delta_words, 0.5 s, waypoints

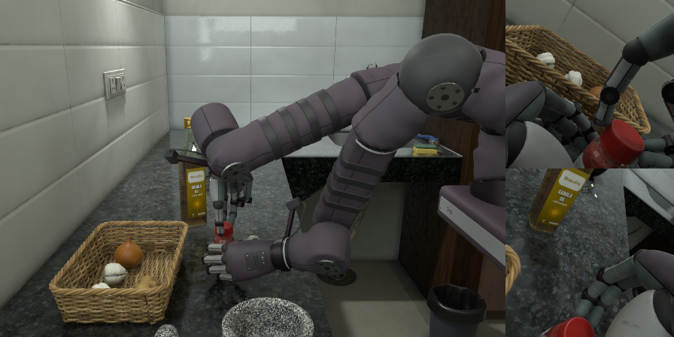R -58 359 838, 0 100 1, 19 -1 98, 35, tips 16 12 140, 24 63 141, 6 62 140, -9 36 58, -23 36 52. L -61 412 832, -45 34 82, 88 0 48, 35, tips 17 -14 140, 22 -63 142, 4 -65 142, -12 -62 135, -27 -57 121. Camera 467, 0 27 96, 100 0 0

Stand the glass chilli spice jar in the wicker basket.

R left 2 down 1 ccw 20 open 13t499498500i500511500m500511500r500496511l500496509 L right 0 tipaway 0 close 15t503459488i497524490m500515494r500503499l500500500
